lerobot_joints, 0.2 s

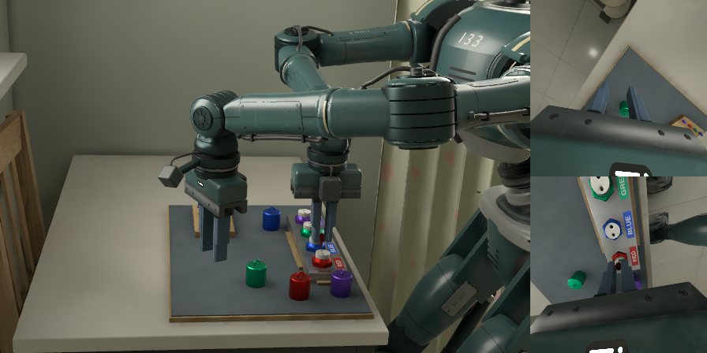R joints 85 0 -99 95 -96 82 6, 348 85 83, 0 0 -100, -100 0 0, 10. L joints 94 36 -105 80 -84 79 -113, 541 210 116, 0 0 -100, 41 -91 0, 31. Torso joints 352. Base. Camera 625 1305 622, -13 -93 -33, -99 12 5
{"right_j1.pos": 84.7, "right_j2.pos": 0.4, "right_j3.pos": -98.8, "right_j4.pos": 95.3, "right_j5.pos": -95.8, "right_j6.pos": 81.9, "right_j7.pos": 5.9, "right_grip.pos": 9, "left_j1.pos": 94.3, "left_j2.pos": 36.0, "left_j3.pos": -104.8, "left_j4.pos": 79.9, "left_j5.pos": -84.4, "left_j6.pos": 78.5, "left_j7.pos": -112.8, "left_grip.pos": 28, "t1.pos": 352.5, "forward.pos": 0.0, "left.pos": 0.0, "turn_left.pos": 0.0}

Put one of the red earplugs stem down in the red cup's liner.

{"right_j1.pos": 84.6, "right_j2.pos": 0.3, "right_j3.pos": -98.9, "right_j4.pos": 95.3, "right_j5.pos": -95.9, "right_j6.pos": 81.8, "right_j7.pos": 6.0, "right_grip.pos": 7, "left_j1.pos": 94.3, "left_j2.pos": 36.0, "left_j3.pos": -104.8, "left_j4.pos": 79.9, "left_j5.pos": -84.3, "left_j6.pos": 78.5, "left_j7.pos": -112.8, "left_grip.pos": 28, "t1.pos": 352.4, "forward.pos": 0.0, "left.pos": 0.0, "turn_left.pos": 0.0}
